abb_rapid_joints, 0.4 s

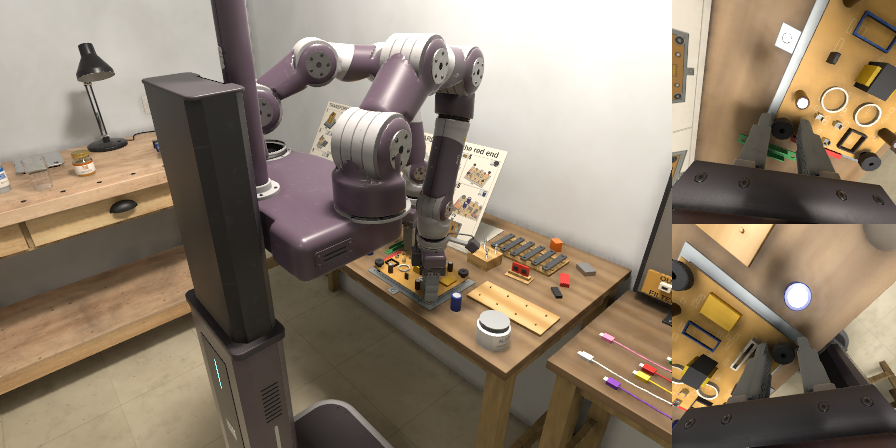R joints -12 50 40 109 0 -20 -127, 283 -139 39, 1 1 -100, -65 -76 -1, 34. L joints -24 58 26 85 -2 11 129, 410 34 41, 0 0 -100, -97 -22 0, 33. Torso joints 818. Base. Camera -385 -696 678, 52 71 -47, 79 -61 -5
T_ROB_R: MoveAbsJ [-12.5,49.6,40.0,109.3,-0.4,-19.6,-126.8], vmax, fine, tool0;
T_ROB_R: g_MoveTo 33.6;
T_ROB_L: MoveAbsJ [-24.1,58.3,26.3,84.7,-1.7,10.6,128.6], vmax, fine, tool0;
T_ROB_L: g_MoveTo 32.7;
Set_torso [817.7];
Set_base [0.0,0.0,0.0];

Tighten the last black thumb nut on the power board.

T_ROB_R: MoveAbsJ [-12.7,49.4,40.3,109.6,0.0,-20.3,-126.9], vmax, fine, tool0;
T_ROB_R: g_MoveTo 0.0;
T_ROB_L: MoveAbsJ [-24.1,58.2,26.4,84.8,-1.7,10.6,128.8], vmax, fine, tool0;
T_ROB_L: g_MoveTo 0.0;
Set_base [-0.1,0.0,0.0];
